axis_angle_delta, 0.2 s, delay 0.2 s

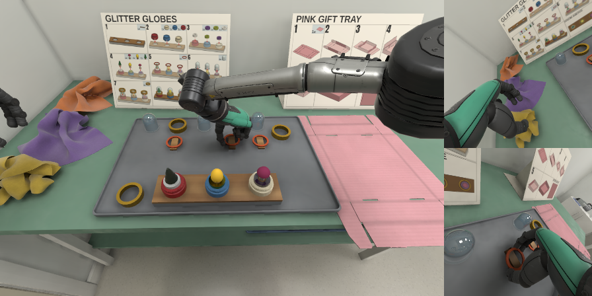R 574 -30 27, 0 0 -100, 51 -86 0, 43, tips 15 17 124, 23 74 125, 6 75 125, -10 40 63, -21 39 57. L 440 400 181, 0 0 -100, -99 -17 0, 39, tips 15 -19 124, 24 -74 125, 6 -74 126, -10 -41 65, -21 -39 59. Base. Head 0 35. Camera 181 0 414, 67 0 -74, 0 -100 0

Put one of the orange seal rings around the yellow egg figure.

right position: 0.0 0.0 4.7; gripper: 2.7; thumb: 0.1 1.0 -0.2; index: 0.0 -0.5 -0.1; middle: 0.0 -0.6 -0.1; ring: 0.0 0.0 -0.5; little: 0.1 0.0 -0.3
left position: 0.0 0.0 0.0; gripper: 3.9; thumb: 0.0 0.0 0.0; index: 0.0 0.1 0.0; ring: 0.0 0.0 0.0; little: 0.0 0.0 -0.1
base: 0.0 0.0 0.0
head: -0.1 0.1
